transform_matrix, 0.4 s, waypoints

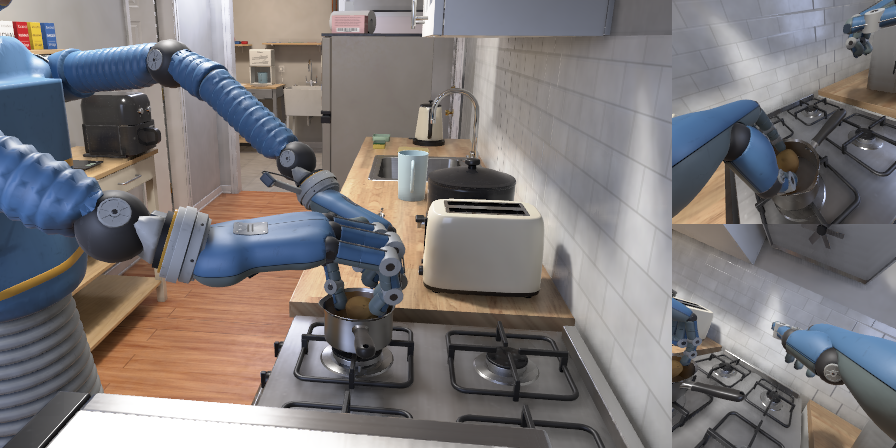R 927 -513 212, 51 23 -83, 82 15 55, 0, tips 107 152 127, 41 129 168, 9 135 178, -24 126 169. L 923 -215 98, 8 -36 -93, -95 24 -17, 32, tips 27 -36 198, 27 -116 200, 11 -72 101, -19 -69 90. Camera 998 -1196 563, -12 94 -31, 99 12 0
right matrix: -0.249 0.823 0.510 0.927 0.962 0.152 0.225 -0.513 0.108 0.547 -0.830 0.212; gripper: 0.000; thumb: 0.107 0.152 0.127; index: 0.041 0.129 0.168; middle: 0.009 0.135 0.178; ring: -0.024 0.126 0.169
left matrix: -0.288 -0.955 0.076 0.923 -0.899 0.242 -0.365 -0.215 0.330 -0.173 -0.928 0.098; gripper: 0.032; thumb: 0.027 -0.036 0.198; index: 0.027 -0.116 0.200; middle: 0.011 -0.072 0.101; ring: -0.019 -0.069 0.090

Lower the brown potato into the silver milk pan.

right matrix: -0.249 0.824 0.510 0.927 0.963 0.152 0.225 -0.513 0.108 0.546 -0.831 0.211; middle: 0.009 0.136 0.178
left matrix: -0.288 -0.955 0.075 0.923 -0.899 0.242 -0.365 -0.215 0.330 -0.172 -0.928 0.101; gripper: 0.036; thumb: 0.027 -0.033 0.198; index: 0.027 -0.117 0.200; middle: 0.011 -0.071 0.110; ring: -0.019 -0.066 0.099
